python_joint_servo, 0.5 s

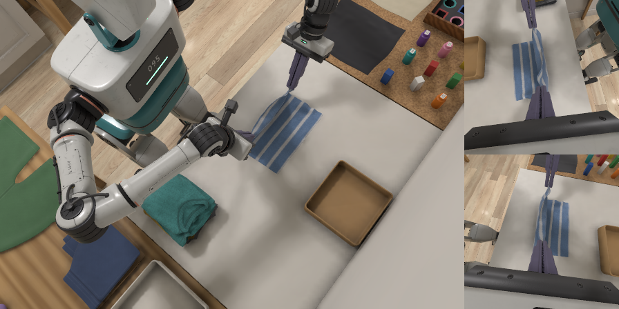R joints 113 36 -102 108 -65 57 -15, 434 -6 101, 7 49 -87, 99 -13 1, 2. L joints 101 57 -88 97 -63 86 -56, 459 205 101, -3 -42 -91, -99 12 -2, 2. Torso joints 218. Base. Camera 692 -330 1065, -26 25 -93, 85 52 -10
right.servo_j([1.964, 0.630, -1.773, 1.891, -1.138, 0.998, -0.264])
right.gripper.move(0.002)
left.servo_j([1.762, 0.995, -1.530, 1.691, -1.093, 1.496, -0.969])
left.gripper.move(0.002)
torso.move(0.218)
base.move(0.000, 0.000, 0.000)

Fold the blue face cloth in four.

right.servo_j([1.897, 0.598, -1.782, 1.751, -1.186, 0.984, -0.401])
left.servo_j([1.737, 0.912, -1.565, 1.550, -1.138, 1.418, -1.058])
left.gripper.move(0.003)
